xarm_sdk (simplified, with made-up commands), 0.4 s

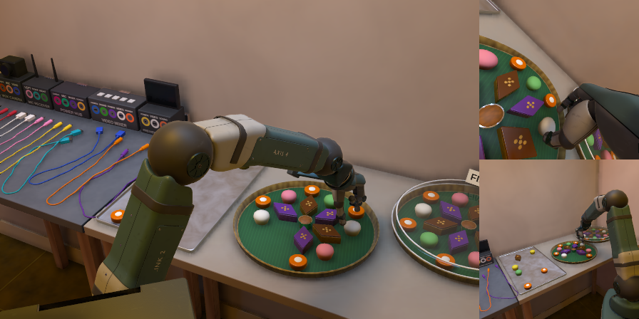R 338 -531 57, -10 -7 -99, 59 -81 0, 29, tips 15 16 124, 15 77 125, 7 43 74. Base. Camera -579 -85 849, 82 -17 -54, -22 -97 -3
arm.set_servo_cartesian([337.8, -531.0, 57.4, 179.9, 7.1, 36.2])
arm.set_gripper_position(258)
arm.move_thumb(15.1, 16.2, 124.1)
arm.move_index(14.8, 77.3, 125.3)
arm.move_middle(6.7, 43.3, 73.6)
base.move(0.0, 0.0, 0.0)

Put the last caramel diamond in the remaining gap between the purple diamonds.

arm.set_servo_cartesian([409.7, -481.2, 73.2, 178.5, 10.2, 48.1])
arm.set_gripper_position(266)
arm.move_thumb(15.2, 15.4, 124.1)
arm.move_index(14.8, 77.7, 125.3)
arm.move_middle(6.7, 43.3, 73.2)
